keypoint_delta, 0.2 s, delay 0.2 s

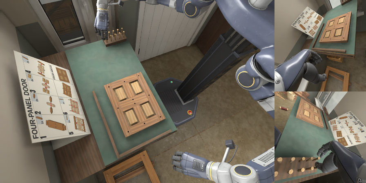R -137 727 682, 0 100 0, -8 0 -100, 21, tips 15 29 125, 24 65 125, 6 65 125, -10 40 66, -21 39 60. L 256 682 -22, 0 100 0, 94 0 -34, 45, tips 14 -17 125, 21 -78 126, 4 -77 126, -13 -78 122, -28 -80 109. Base. Camera 825, 7 92 39, 100 -8 0

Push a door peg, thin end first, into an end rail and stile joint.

R500509500501501504500501495t500500499i500500500m500501499r500500500l500500500 L500500500496501502504501498t500500500i500500500r500499500l500500500 B500500500
